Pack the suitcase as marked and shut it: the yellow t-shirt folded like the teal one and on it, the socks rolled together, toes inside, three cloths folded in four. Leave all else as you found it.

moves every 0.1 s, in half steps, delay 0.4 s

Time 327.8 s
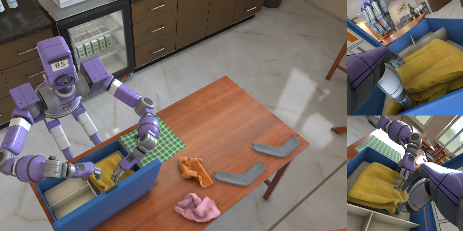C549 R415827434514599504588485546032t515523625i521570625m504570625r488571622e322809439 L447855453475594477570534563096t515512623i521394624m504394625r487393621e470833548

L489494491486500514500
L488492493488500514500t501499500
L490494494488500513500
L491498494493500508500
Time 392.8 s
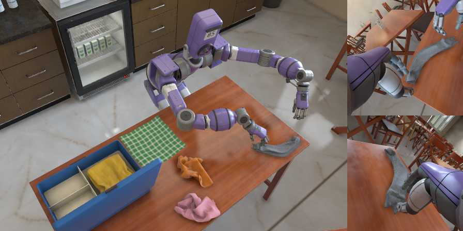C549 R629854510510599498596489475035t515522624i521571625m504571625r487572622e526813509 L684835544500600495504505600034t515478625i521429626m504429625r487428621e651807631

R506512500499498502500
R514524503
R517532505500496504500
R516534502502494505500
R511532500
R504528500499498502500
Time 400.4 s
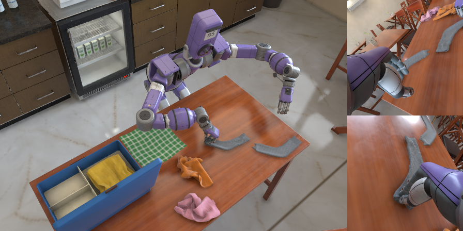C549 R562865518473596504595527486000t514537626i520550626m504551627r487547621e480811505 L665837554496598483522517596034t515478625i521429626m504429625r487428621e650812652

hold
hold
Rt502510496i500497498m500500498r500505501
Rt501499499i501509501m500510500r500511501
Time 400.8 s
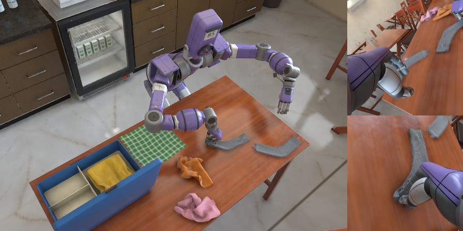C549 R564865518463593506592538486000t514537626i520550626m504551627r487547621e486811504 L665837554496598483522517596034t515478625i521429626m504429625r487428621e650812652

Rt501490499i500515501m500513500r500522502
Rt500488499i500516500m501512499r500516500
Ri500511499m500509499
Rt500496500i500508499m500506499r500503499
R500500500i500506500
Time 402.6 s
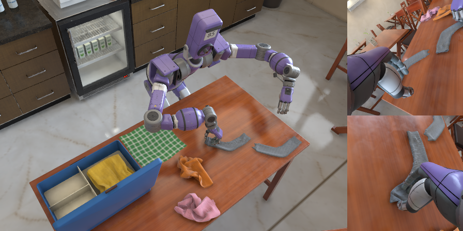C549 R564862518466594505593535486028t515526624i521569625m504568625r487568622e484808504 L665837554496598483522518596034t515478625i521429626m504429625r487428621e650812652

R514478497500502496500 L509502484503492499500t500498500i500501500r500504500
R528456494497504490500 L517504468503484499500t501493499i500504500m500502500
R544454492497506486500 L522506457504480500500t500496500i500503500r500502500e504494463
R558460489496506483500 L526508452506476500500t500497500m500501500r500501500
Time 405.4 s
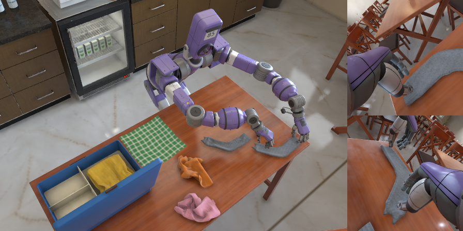C549 R637858509502600499594498467027t515526624i521567625m504568625r487568622e538812515 L686858517501600498457502590026t515473624i521433625m504432625r487432621e644814607

R496524500500498500500 L498526499
R497518501500498500500 L498516499
L500508500
L500504500
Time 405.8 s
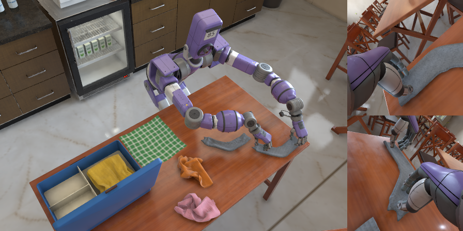C549 R636865509503600499595497469027t515526624i521567625m504568625r487568622e536816515 L685865516501600498457502590026t515473624i521433625m504432625r487432621e643816606

R500504500 Lt500501500
hold
Rt500502500i500497500m500497500r500497500 Lt500497500i500503500m500503500r500503500
Rt500504500i500495500m500495500r500494500 Lt500495500i500505500m500505500r500505500
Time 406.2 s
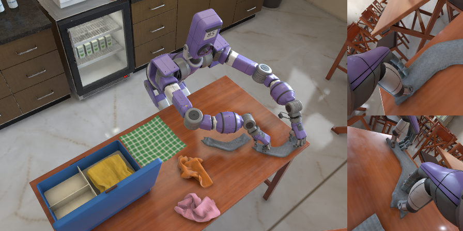C549 R636866509503600499595497470026t515527624i521567625m504568625r487568622e536817515 L685867516501600498457502590026t515473624i521433625m504432625r487432621e643817606

R503504499499500497500i500495500m500495500 Li500505500m500505500
R505504498t500504500i500494500m500495500r500494500 Lt500496500i500505500m500505500r500505500
Rt500504500i500494500m500495500r500494500 Lt501496500i500505500m500505500r500505500
R504504500501500498500t500504500i500494500m500495500r500494500 Lt501496500i500505500m500505500r500505500
R504504500500500496500t500504500i500494500m500494500r500494500 Lt500496500i500506500m500505500r500505500
Rt500504500i500494500m500494500r500494500e496498499 Lt500496500i500506500m500505500r500505500
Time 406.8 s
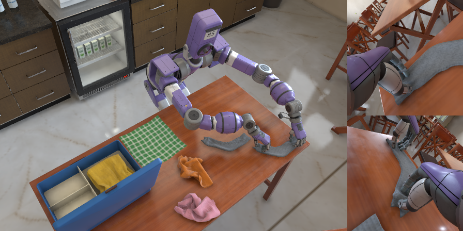C549 R636866509504600498595495470017t515530624i521562626m504562625r487562622e536817515 L685867516501600498457502590016t514469624i521438625m504438625r487437622e643817606

R503504499499500497500t500504500i500494500m500494500r500494500 Lt500496500i500506500m500505500r500505500
R503506497498500495500t500505500i500493499m500494499r500494500 Lt500495500i500506500m500505500r500505500
Rt500505500i500493498m500494499r500494499 Lt500495500i500506499m500505500r500505500
Rt500505500m500494499 Lt500494500i500506499m500506500r500505500
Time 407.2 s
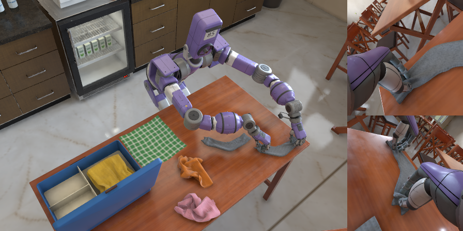C549 R637866509506600498595494470007t515534624i521555626m504556626r487554622e536817515 L685867516501600498457503590006t515465624i521444626m504444625r487443622e643817606

Rt500503500i500497499m500497500 Lt500492499i500506498m500506499r500505500
R500506500500500500500t501507498i499494498m500498499 Lt500493498m500503498
Rt501512496i499491497m501497498 Lt501487496i499507498m500504498
Rt501515495i498489496m501496498 Lt501482494i498509496m501505497
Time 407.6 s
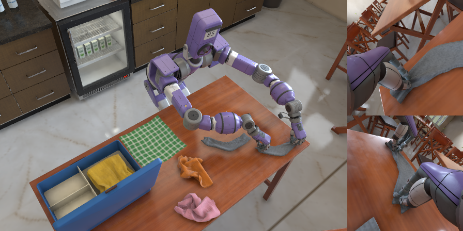C549 R638866509509600497595491470000t515537625i522551626m504550626r487547621e535818515 L685866516501600498457503590000t515463625i521448626m504448626r487449622e643817606

hold
Rm500496498 Li499510496
R501506498t502515495
hold
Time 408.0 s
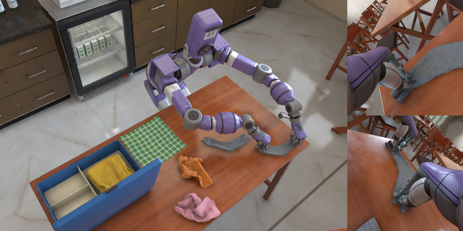C549 R638866509509600497595491470000t515537625i522550626m504550626r487547621e535818515 L685866516501600498457503590000t515463626i521449626m504450626r487453622e643817606

hold
R501500498 L500498500
R501490498501500503500 L500490500
R501476498502500505500 L502474501
R500460500502500505500 L500458500
R493446501502500505500 L494446500
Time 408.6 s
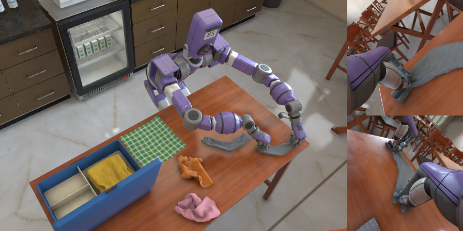C549 R638866509509600497595491470000t514537625i520550626m504549626r487547621e535818515 L685866516501600498457503590000t515462626i522449626m505449626r487453622e643817606

R483434500501502507500 L481434499
R468430498501502507500e478456485 L468430500500502500500
R455436499502502505500e463458479 L457436500
R443454496502502505500 L447454498500502500500
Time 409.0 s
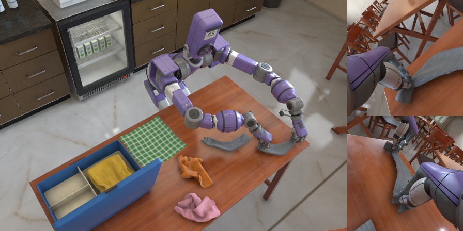C549 R637858509505600499595495470000t514537625i520550626m504549625r487547621e536813514 L684858516501600498457503590000t515462626i522449626m505449626r487453622e644813607

R438476494501502503500 L438476494500504500500
R425490493 L426490492
R414496493501502503500 L414496489e502494505
R402496491501504503500 L401496488501502503500
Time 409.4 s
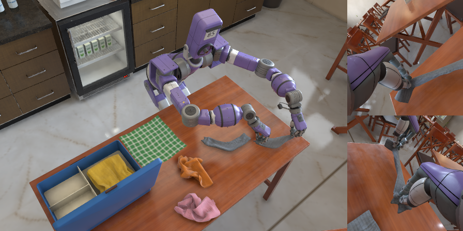C549 R629846508501600499595499468000t514537625i520550626m504549625r487547621e532806511 L677846516501600497458503591000t515462626i522449626m505449626r487453622e645809610

R396496490 L395496488501504503500
R396498490502502501500e399498489 L396498486500504500500
R398500491502502501500e396496497 L398500487
R405500490e408498504 L404500487500502500500
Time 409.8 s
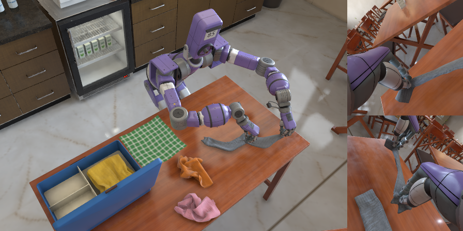C549 R612843507500600500594500467000t514537625i520550626m504549625r487547621e517805506 L659843514502600497460503591000t515462626i522449626m505449626r487453622e646808612

R413502491502502501500e410500509 L410502487502504501500
R418506490500504500500 L414506489502504501500
R419508491 L416508490
R429508493501502503500 L426508492499502502500
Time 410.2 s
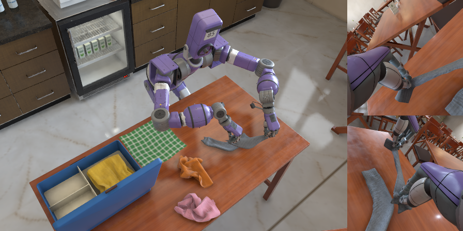C549 R587843505501600500594499465000t514537625i520550626m504549625r487547621e489805503 L634843511502600497462503592000t515462626i522449626m505449626r487453622e644808607

R448508494 L447506493499504502500e489498480
R472506495 L469506496
R490502498 L490502498
hold
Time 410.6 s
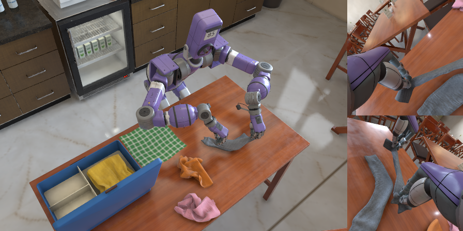C549 R570844503501600500593499463000t514537625i520550626m504549625r487547621e472806507 L616844508501600497463503593000t515462626i522449626m505449626r487453622e641809600

hold
hold
R501510496 L501510496501500496500
R501520492 L502518494502500494500
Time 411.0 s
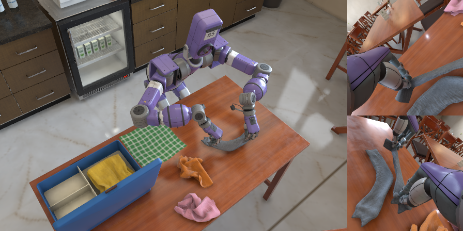C549 R566845502500600500593500463000t514537625i520550626m504549625r487547621e468806509 L612845508501600497465503593000t515462626i522449626m505449626r487453622e640808598

R501526492 L500524494503500493500
R500526494 L499526497504500491500
R500522506501500503500 L498524506504498489500
R500518517502500505500 L498520516504498491500
R498516527502500505500 L497516524502500490500
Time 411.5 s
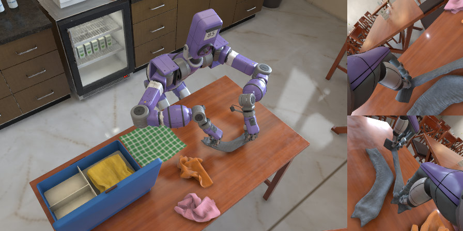C549 R566847501500600500593500463000t514537625i520550626m504549625r487547621e468807509 L613847507503600498465503594000t515462626i522449626m505449626r487453622e639809597

R498514532502498505500 L495514528504500491500
R495516533501498507500 L496516526503500493500
R497518529501500507500 L497518524502500494500
R498520527502500505500 L497520523502500494500
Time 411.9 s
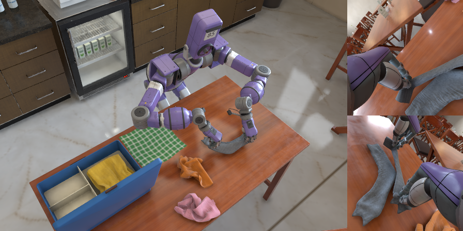C549 R566852503497600501593503463000t514537625i520550626m504549625r487547621e469809508 L613852509511599501464503593000t515462626i522449626m505449626r487453622e638811597

R497520524502500505500e505500498 L496522520
R497518523 L497522518503500499500
R501518520501500503500 L498522516
R501518520 L499524513499500504500
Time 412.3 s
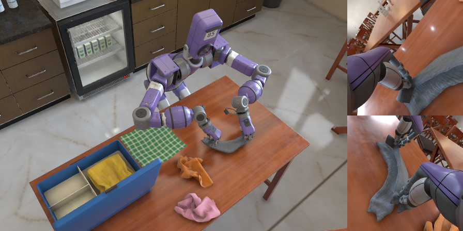C549 R565856510493600502593508463000t514537625i520550626m504549625r487547621e471810508 L612856515516599503464503593000t515462626i522449626m505449626r487453622e640812599

R500516515 L498526510498500506500e508508516
R500514511 L499522508498500506500e506510513
R501510507 L499514504e503508508
R501506503 L499508502
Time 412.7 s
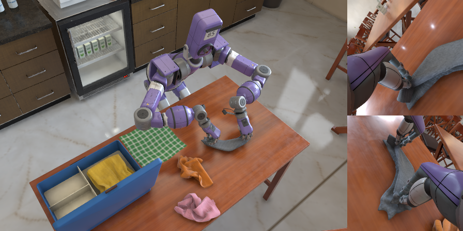C549 R564860515490599504593510464000t514537625i520550626m504549625r487547621e472811507 L611861519517598504464503593000t515462626i522449626m505449626r487453622e641815601

hold
hold
L500502500
hold
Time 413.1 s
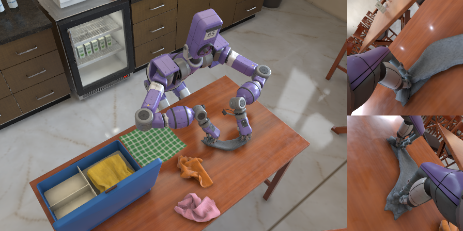C549 R565863517490599504593510464000t514537625i520550626m504549625r487547621e473812507 L611865520514599502464503593000t515462626i522449626m505449626r487453622e641816603

hold
R503494499501500503500
R508486497503500508500
R513484494506500513500
R517486494507500516500
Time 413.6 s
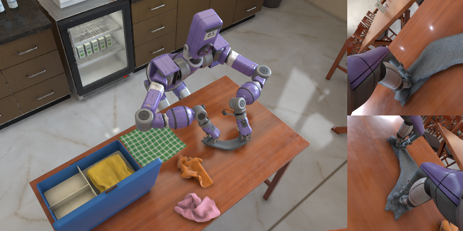C549 R565863517490599504593510464000t514537625i520550626m504549625r487547621e473812507 L611865520514599503464503593000t515462626i522449626m505449626r487453622e641816603

R523490492508500518500 L500500500
R525496491508500523500
R526500489509500525500
R528502490509500525500
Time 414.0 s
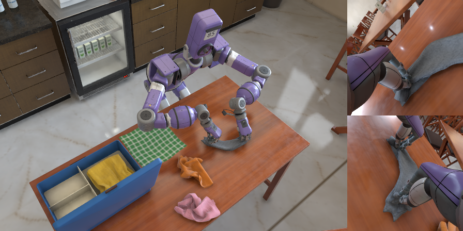C549 R566860516483598507592518464000t514537625i520550626m504549625r487547621e479810505 L611865520514599503464503593000t515462626i522449626m505449626r487453622e641816603

R527502492511500526500
R523506492510500528500
R521512491510500528500e568492504
R521518491509500525500
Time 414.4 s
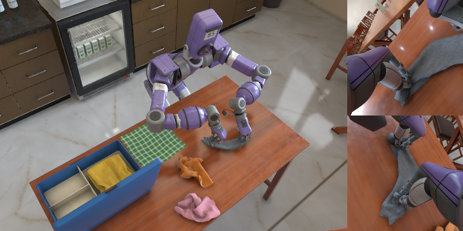C549 R571859514467593513587536466000t514537625i520550626m504549625r487547621e494809503 L611865520514599503464503593000t515462626i522449626m505449626r487453622e641816603

R516518493507500520500
R508516497505500515500
R504508500503500508500
R502502501501500503500
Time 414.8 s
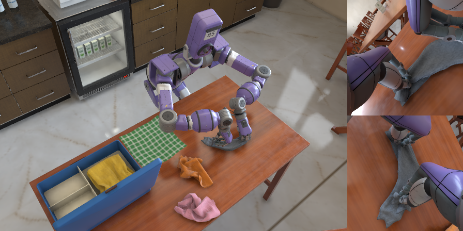C549 R576861513448583521577556470000t514537625i520550626m504549625r487547621e509808504 L611865520514599503464503593000t515462626i522449626m505449626r487453622e641816603

R500500500
hold
Ri500490496r500501500
R500500500497500492500t502509497i500496499m500502500r500505501
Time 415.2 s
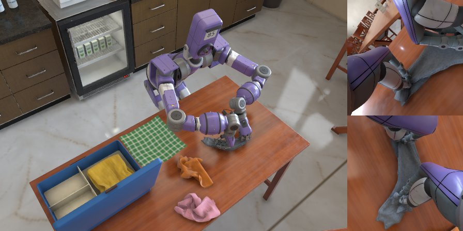C549 R577863512440577524571564472000t514537625i520550626m504549625r487547621e514808505 L611865520514599503464503593000t515462626i522449626m505449626r487453622e641816603

R500498500493500484500t501498498i500508500m500511500r500510501
R498498499490500477500t501490499i499514500m500518501r500520502
R498498499489500470500t501488500i500517500m500514500r500516501
R500498500489500470500i500513500m500509500r501510499
R501498498490500472500i500506500r500504499
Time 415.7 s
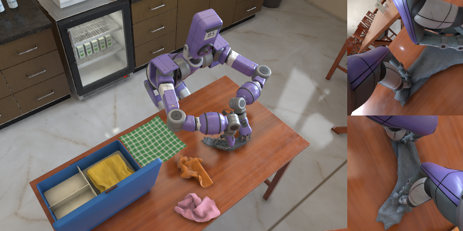C549 R577863512443579522574561471000t514537625i521550626m504550625r487549622e511809504 L611865520514599503464503593000t515462626i522449626m505449626r487453622e641816603

R505496498491500475500t500499500r500502499
R508496497491500479500
R507496499492500482500
R505494498492500482500e474498500
